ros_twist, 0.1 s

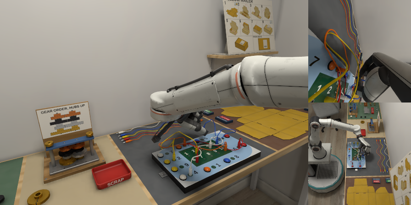R 602 -187 70, -24 -75 -61, 93 -35 6, 0, tips 26 53 154, 26 77 157, 9 63 91, -14 60 81, -31 58 74. Base. Camera 90 313 419, 84 -44 -31, -48 -88 -3

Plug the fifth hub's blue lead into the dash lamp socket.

twist: {linear: {x: -0.002, y: 0.001, z: -0.013}, angular: {x: 0.00, y: 0.00, z: 0.00}}
gripper: {position: 0.000}
thumb: {thumb_x: 0.000, thumb_y: 0.000, thumb_z: 0.000}
index: {index_x: 0.000, index_y: 0.000, index_z: 0.000}
middle: {middle_x: 0.000, middle_y: -0.010, middle_z: 0.010}
ring: {ring_x: 0.000, ring_y: 0.000, ring_z: 0.000}
little: {little_x: 0.000, little_y: 0.000, little_z: 0.000}
cmd_vel: {linear: {x: 0.000, y: 0.000}, angular: {z: 0.00}}
